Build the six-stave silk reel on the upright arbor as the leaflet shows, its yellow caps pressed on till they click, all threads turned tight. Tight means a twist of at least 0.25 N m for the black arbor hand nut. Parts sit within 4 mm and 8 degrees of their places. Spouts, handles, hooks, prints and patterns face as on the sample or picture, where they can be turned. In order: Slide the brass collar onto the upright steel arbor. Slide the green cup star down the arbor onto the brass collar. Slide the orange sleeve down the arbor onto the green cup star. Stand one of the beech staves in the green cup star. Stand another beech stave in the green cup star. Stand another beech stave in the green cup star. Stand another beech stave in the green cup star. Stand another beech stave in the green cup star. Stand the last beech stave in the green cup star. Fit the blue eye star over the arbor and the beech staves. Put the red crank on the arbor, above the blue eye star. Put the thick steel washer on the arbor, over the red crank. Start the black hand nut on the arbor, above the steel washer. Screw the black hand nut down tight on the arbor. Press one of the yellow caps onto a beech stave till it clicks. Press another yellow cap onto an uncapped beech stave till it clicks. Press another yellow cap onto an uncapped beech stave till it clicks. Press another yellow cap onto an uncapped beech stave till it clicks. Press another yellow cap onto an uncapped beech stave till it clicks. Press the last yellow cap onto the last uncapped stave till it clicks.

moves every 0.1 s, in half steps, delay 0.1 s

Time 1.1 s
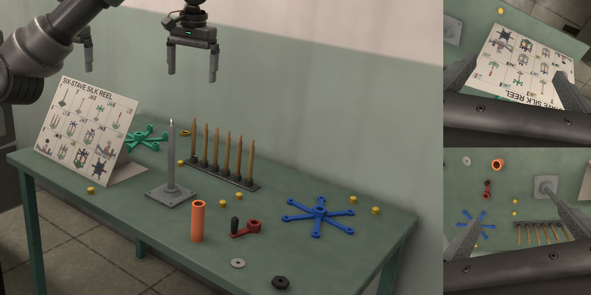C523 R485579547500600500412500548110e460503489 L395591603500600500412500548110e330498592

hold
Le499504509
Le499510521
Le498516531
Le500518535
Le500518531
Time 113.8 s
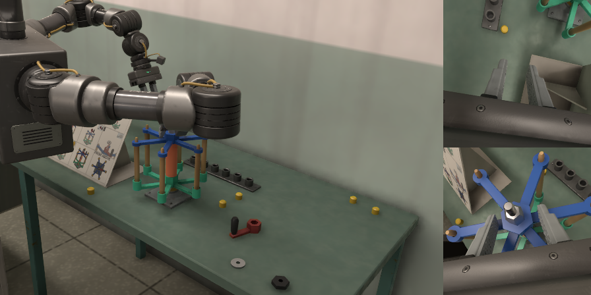C523 R471634586475571566594500535057e500576479 L450634648532591474437500423028e377564700

R577486433482530495500e476466449
R587498432480534495500
R587506434478534497500
R589514434478534497500
R587522434478534499500
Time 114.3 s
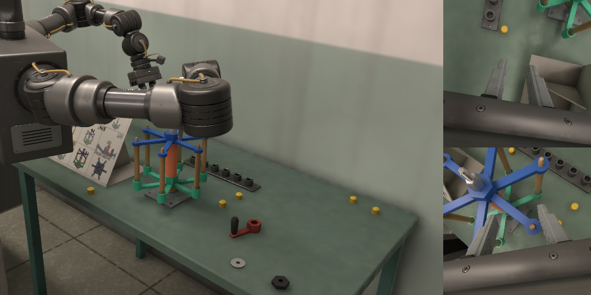C523 R488631571492580560599500513057e495571467 L450634648532591474437500423028e377564700

R585530432478534499500
R585540432476536501500
R585548432476536501500e500500500
R585560432478534503500e502504504
R581566434480534503500
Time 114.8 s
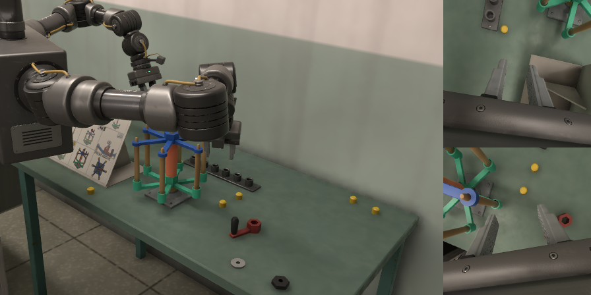C523 R509638554506589544599501484057e493571464 L450634648532591475437500423028e377564700

R577574437480532505500
R571582443482530505500
R562588457484526505500
R551594470488520503500
R541588486492514502500
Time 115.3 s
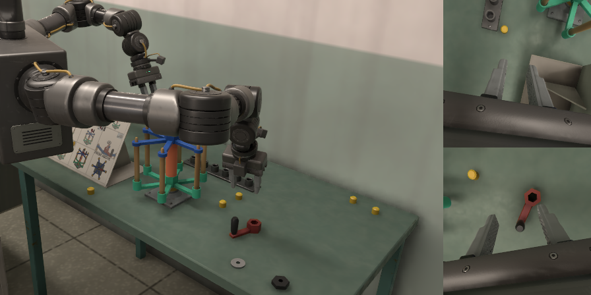C523 R527656540511596527591501460057e495576467 L450634648532591475437500423028e377564700

R524574497
R512548505
R504522504
hold
hold
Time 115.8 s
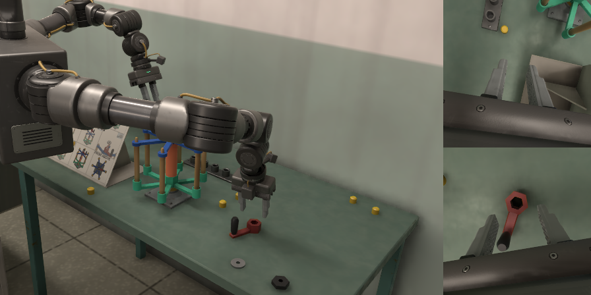C523 R533671539512597523589500454057e498582472 L450634648532591475437500423028e377564700

hold
hold
R502520504
R504540508500502500500
R503556512e511524527
R505556512e511520529
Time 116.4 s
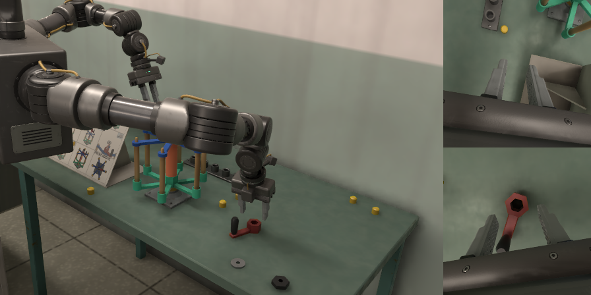C523 R533675539512597523589500454057e498584473 L450634648532591475437500423028e377564700

R506546510e507516522
R504532506e507518518
R502516504
hold
hold
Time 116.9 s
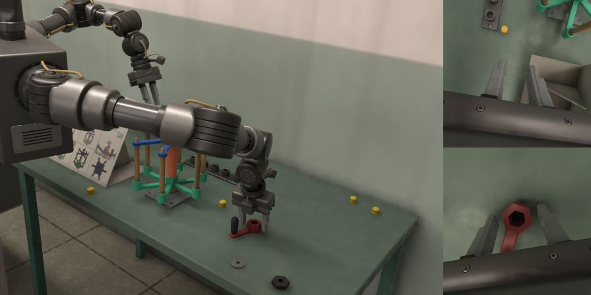C523 R534685542512597523588500453057e500588478 L450634648532591475437500423028e377564700

hold
R498500500500500500460
R500500500500500500460
R500500500500500500460
R500500500500500500460
R500500500498500500490
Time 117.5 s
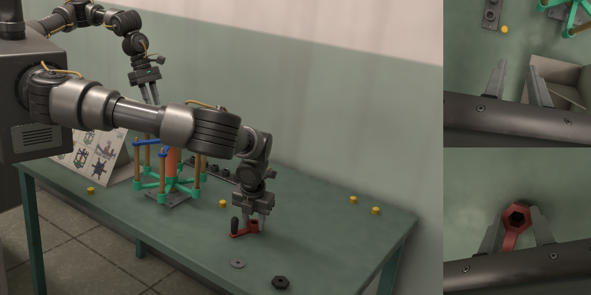C523 R534685542512597523588500453036e500588478 L450634648532591475437500423028e377564700

R500500500500500500490
R498496500500500500490
R494476500500496500500
R484452499500492500500
R462438498500480500500
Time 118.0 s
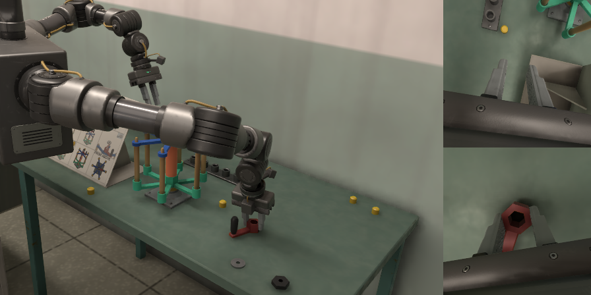C523 R534684542512597523589500454035e500588478 L450634648532591475437500423028e377564700

R440436497500468500500
R426440499500460500500
R424444501500460502500
R426446503500458502500
R428446505500458502500
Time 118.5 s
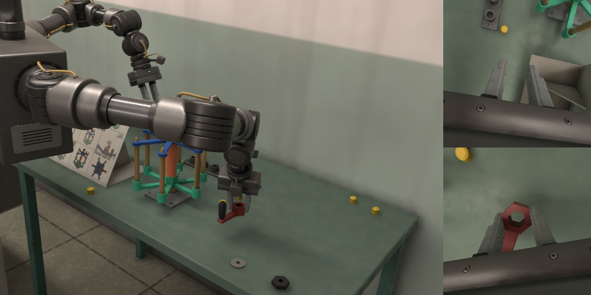C523 R520669541507597525597499477035e497580470 L450634648532591475437500423028e377564700

R430446509500456502500
R431448513500458502500
R435448517500458500500
R437448519498458500500e503464512
R439446523498458500500
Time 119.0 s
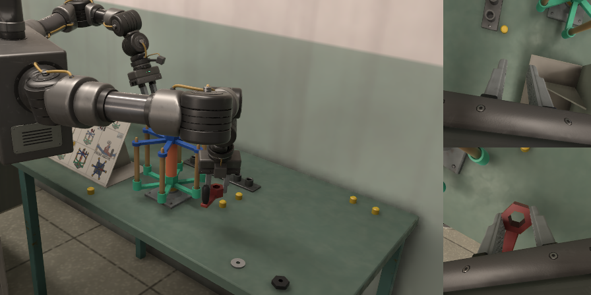C523 R504657543497596526599500512035e496575467 L450634648532591475437500423028e377564700

R443446525500458502500
R445446530500458502500
R449446532500458502500
R450448536500458500500
R454448540500458500500
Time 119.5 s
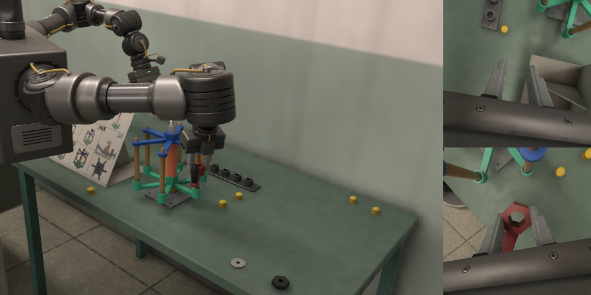C523 R490644550488597523589500545035e497566474 L450634648532591475437500423028e377564700

R458448542500458500500
R460446546500458502500
R462446550500458502500e503452564
R466446552500458500500e499450570
R467446557500458500500e497450574
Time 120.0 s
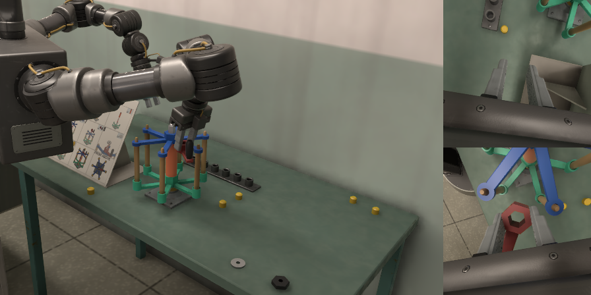C523 R480631560481597518568500574035e499557487 L450634648532591475437500423028e377564700

R469448559500458500500
R473448563500460500500
R475448565500458500500
R479450567500460500500e478450585
R481460565500462500500e468442581
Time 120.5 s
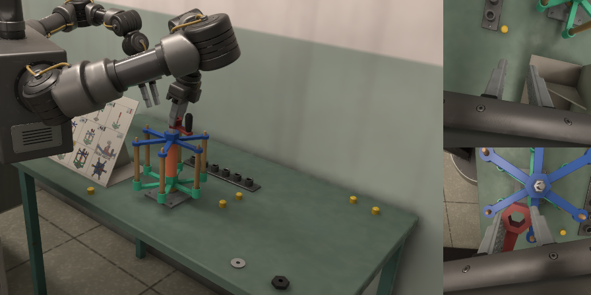C523 R473619575476597510538500592035e497545506 L450634648532591475437500423028e377564700

R486482551500470500500e473458565
R490504536500478500500
R497512516
hold
R502502498
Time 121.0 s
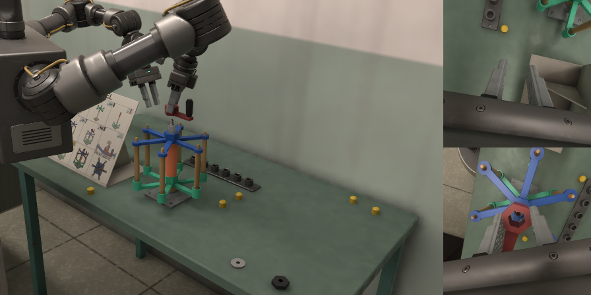C523 R470615586474597504516501599035e492538520 L450634649532591474437500423028e377564700

R498500498
hold
R498506500
R500520500
R500534498500502500500
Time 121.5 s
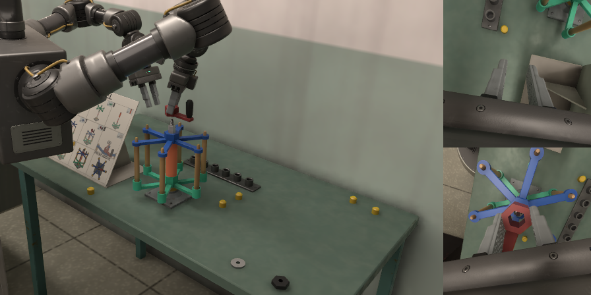C523 R470616586474597504516500599035e493538520 L450634648532591475437500423028e377564700

R500540498
R500540498
R500538500
R498536500500502500500
R498532500500506500500
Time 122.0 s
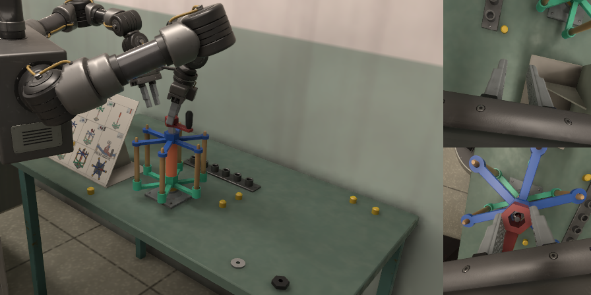C523 R470625585474597504517500599035e495544521 L450634648532591475437500423028e377564700

R498524500500506500500
R498512500500504500500
hold
hold
hold
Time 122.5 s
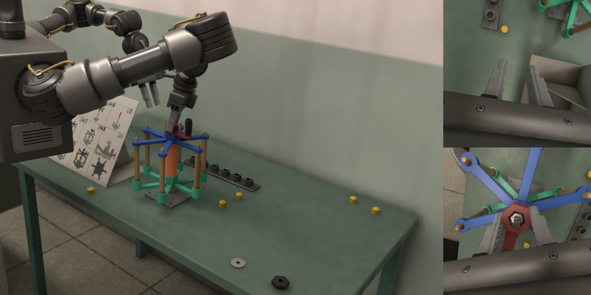C523 R470629585475597505520500598035e497547521 L450634648532591475437500423028e377564700

R496500500500500500522
hold
hold
hold
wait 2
R506486498
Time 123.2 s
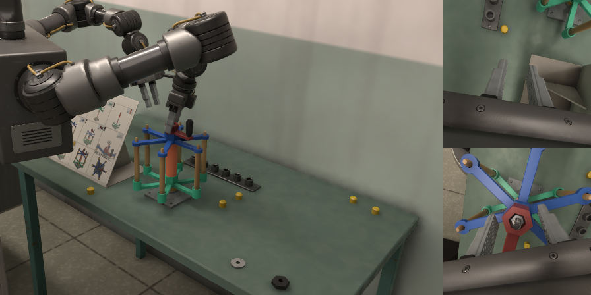C523 R469630585475597505520500598057e497548521 L450634648532591475437500423028e377564700

R510464498
R520436493500502500500
R533414485500506500500
R552422468500512500500
R568454449500522498500e491472434
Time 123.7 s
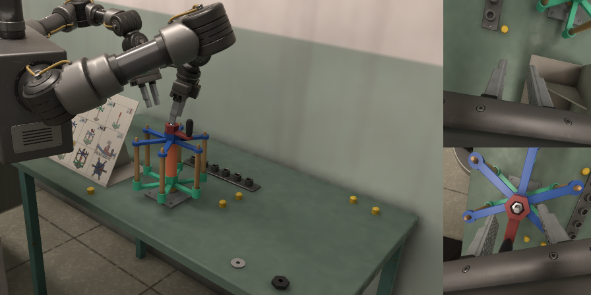C523 R473619584475597506522500598057e495542518 L450634648532591474437500423028e377564700

R577498431498532498500e496486422
R577534425498536498500e504508418
R572556423498536500500e512530420
R565564425500536498500
R561564425500538498500
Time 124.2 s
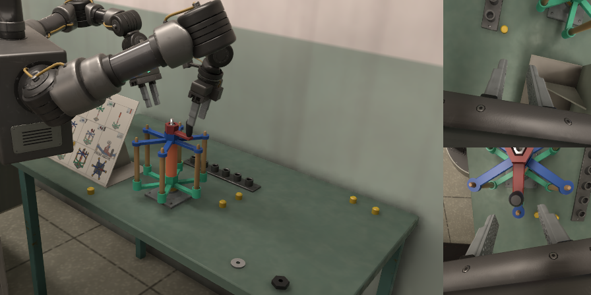C523 R490619569478597511545500589057e494541500 L450634648532591475437500423028e377564701

R558566421498538498500
R554566416498536498500
R550564414498536498500
R546566412498538498500
R542566412498538498500
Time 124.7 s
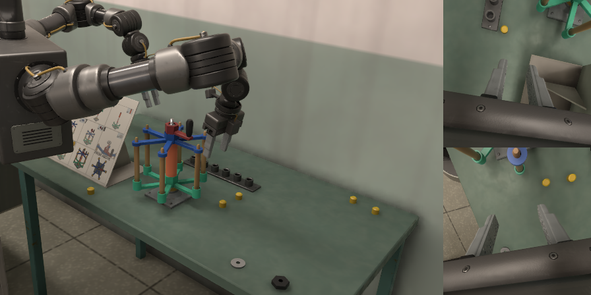C523 R504635550483597517570500572057e496553481 L450634648532591474437500423028e377564701

R540566410498536498500
R538564408498536498500
R534564407498536498500
R528564407498536498500
R526564405498538498500
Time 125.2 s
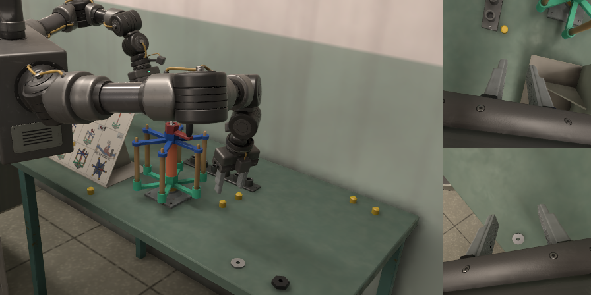C523 R514650528489597520588500547057e492566463 L450634648532591474437500423028e377564701

R524564403498538500500
R522564405500536500500
R518566409500532500500e464548446
R513564427498528498500
R508558454498518498500
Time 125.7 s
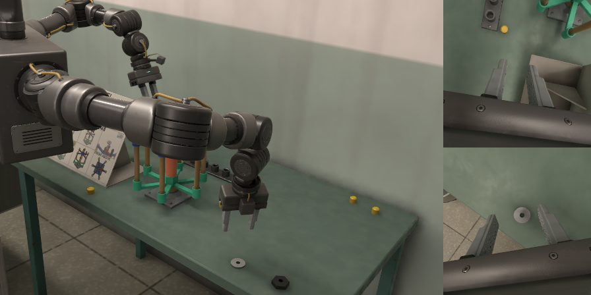C523 R520666505496598521598501518057e484577448 L450634648532591475437500423028e377564701

R505542482498510498500
R502522496
R500504502500500500500
hold
hold
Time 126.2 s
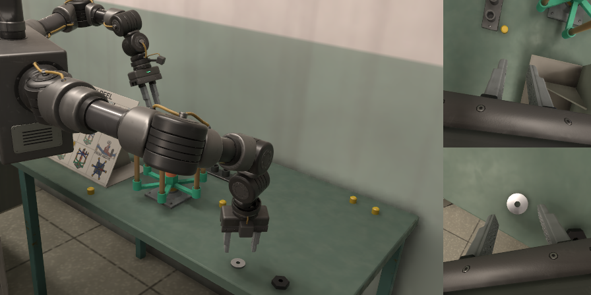C523 R521675499498598520600500509057e482581446 L450634648532591475437500423028e377564700

R500500500
hold
R500510504
R500528508
R500544510
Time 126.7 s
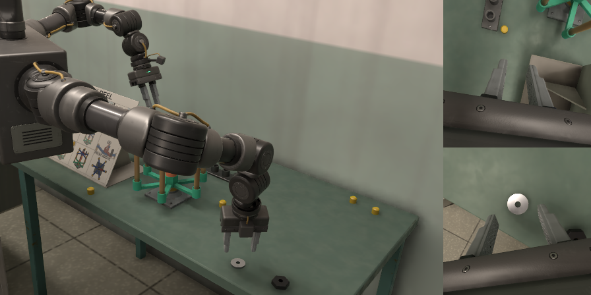C523 R521675499498598521600500510057e482581446 L450634648532591475437500423028e377564700

R500550510
R500546510
R500538508
R500524506e506516508
hold
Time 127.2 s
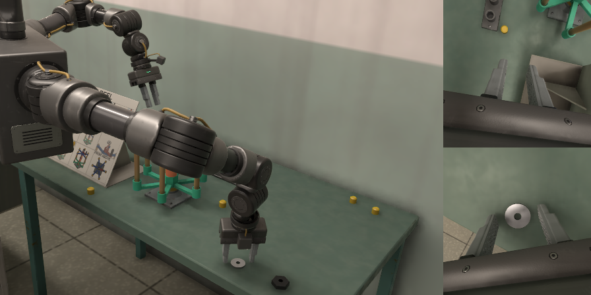C523 R521686502498598521600500510057e486584450 L450634648532591475437500423028e377564700

hold
hold
hold
R500500500500500500460
R498500500500500500460
R498500500500500500460
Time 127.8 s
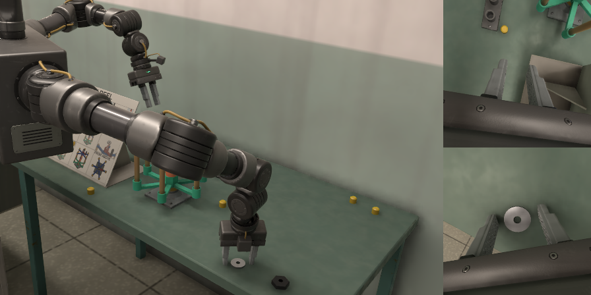C523 R521687502498598521600500510057e486586451 L450634648532591475437500423028e377564700

R500500500500500500460
R500500500500500500463
hold
R500488500
R500466500
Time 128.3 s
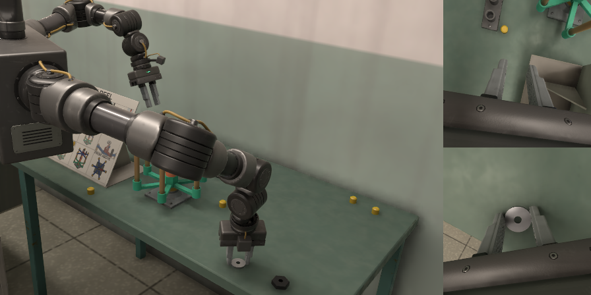C523 R521687502498598521600500510036e486586450 L450634648532591475437500423028e377564700

R498442506
R491428512
R485422521
R481420531
R476418543
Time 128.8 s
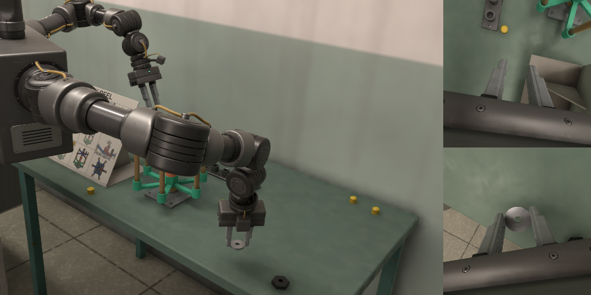C523 R519673505498598521600500510036e484582447 L450634648532591475437500423028e377564700

R469416555
R463416564
R459416570
R457418572e521456533
R455420574e522446541
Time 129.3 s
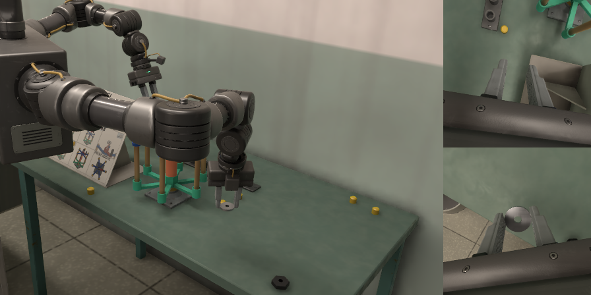C523 R511652519498598521600500510036e485576450 L450634648532591475437500423028e377564700

R454422576e522436547
R452424578e520430553
R452426578e517428559
R452428578e515432563
R452430582e515438569
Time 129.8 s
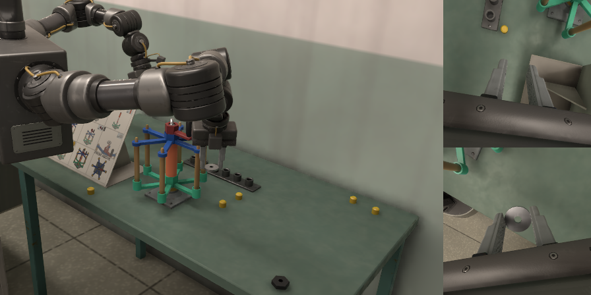C523 R500634537498598520600500509036e490561462 L450634648532591475437500423028e377564700

R452434584e513440575
R450438586e508440578
R448440588
R446444590
R446448590
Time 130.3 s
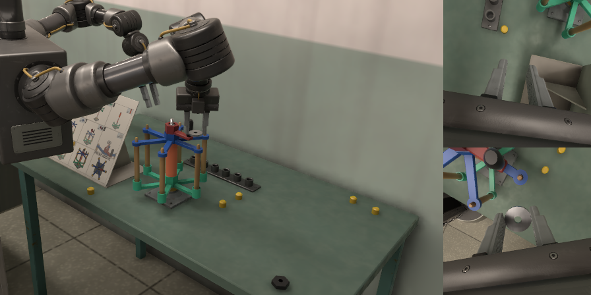C523 R488618558498598520600500510036e493546480 L450634648532591475437500423028e377564700

R446454592
R446460594e488452598
R444480592
R448506586
R459532566
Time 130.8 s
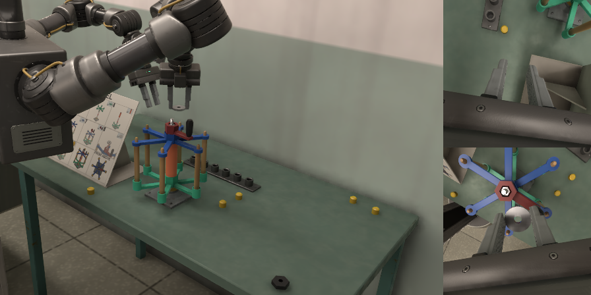C523 R474610580498598520600500510036e491534504 L450634648532591475437500423028e377564700

R478546539
R493540514
R500524500
hold
hold
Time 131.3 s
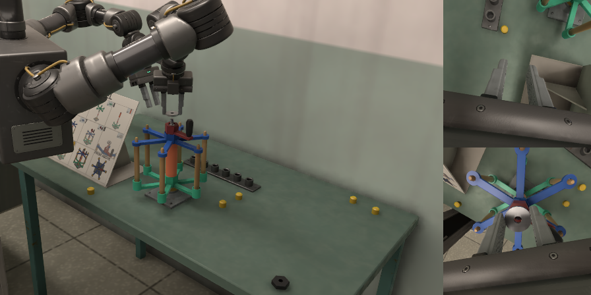C523 R470618587498598521600500510036e493538516 L450634648532591475437500423028e377564700

R498500500
hold
R500510500
R500518498
R500524498
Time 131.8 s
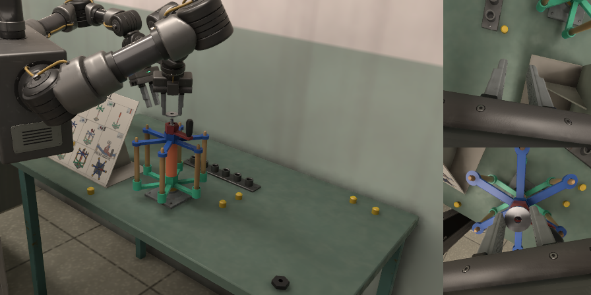C523 R470619587498598521600500510036e493538516 L450634648532591475437500423028e377564700

R500524500
R500524500
R500522500
R500514500
hold
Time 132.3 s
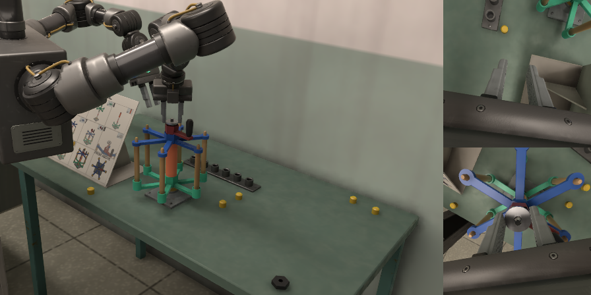C523 R470625587498598521600500510036e495542517 L450634648532591475437500423028e377564700

hold
hold
R500500500500500500520
hold
hold
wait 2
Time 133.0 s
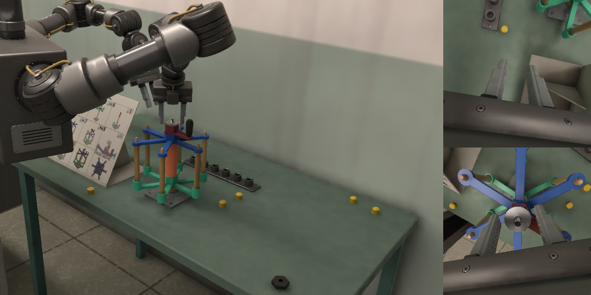C523 R470625587498598521600500510056e495542518 L450634648532591475437500423028e377564700

hold
R500486496
R500460490e487470481
R511440472500502500500e482460457
R528434447498508500500
R548454422496512500500
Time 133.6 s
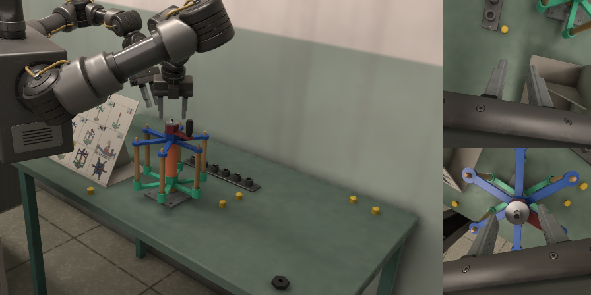C523 R471619585498598521600500509056e493538514 L450634648532591474437500423028e377564700

R562484407494516500500
R571512401494518500500
R575526401494520500500e496518408
R572532403494520500500e490514413
R570534403494520500500e490520419
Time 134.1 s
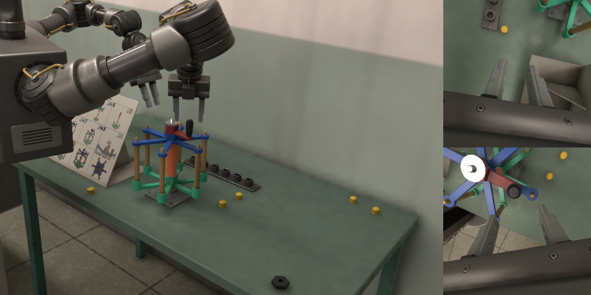C523 R485616564500599517600500496056e493539491 L450634648532591475437500423028e377564701

R568540403494518500500e495536424
R570544403494518500500e495542430
R570548405494518500500
R568550407492518502500
R566552409494518502500
